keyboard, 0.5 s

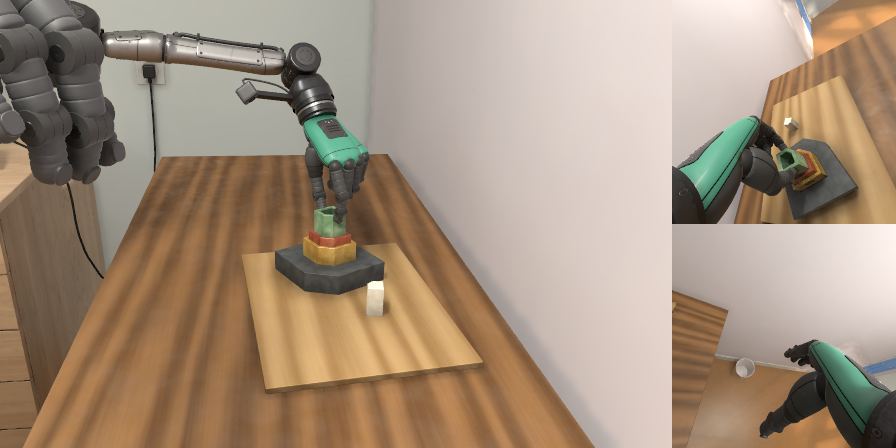R -156 71 263, 0 100 0, 95 0 -30, 96, tips 15 -12 123, 21 106 124, 4 106 125, -13 107 122, -28 104 102. L 0 334 823, 2 100 -2, -56 3 83, 15, tips 15 -26 124, 15 -68 125, 6 -45 63, -10 -43 56, -22 -41 51. Base. Camera 1252, 1 40 92, 100 -3 0

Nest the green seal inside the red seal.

L> f12 x15
